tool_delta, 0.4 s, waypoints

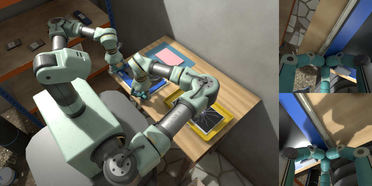R -44 802 547, 0 100 0, -37 0 -93, 4, tips 0 -10 132, 9 5 132, -9 5 132. L -191 806 737, 0 100 0, 99 0 14, 4, tips 0 10 132, 9 -5 132, -9 -5 132. Base. Camera 1644, -6 82 58, 100 8 0

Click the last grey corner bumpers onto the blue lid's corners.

R500500504499501500496t500510492i486492488m514492488 L500500502500500500496t500491493i487508489m513508489 B500500500
